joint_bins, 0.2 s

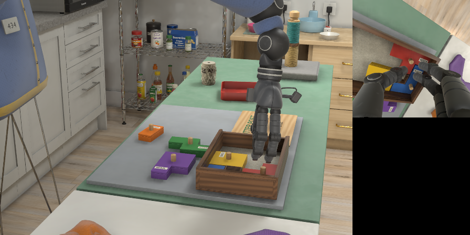R joints 114 19 -134 83 -71 23 -137, 874 -234 101, -6 -22 -97, 25 -95 20, 19, tips 0 -20 176, 15 27 178, -15 16 177. Torso joints 612. Camera 889 -1516 643, -16 93 -34, 98 17 0

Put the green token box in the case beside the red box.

135 130 131 139 127 127 125 48 128 128 128 128 124 128 128 128 128 128
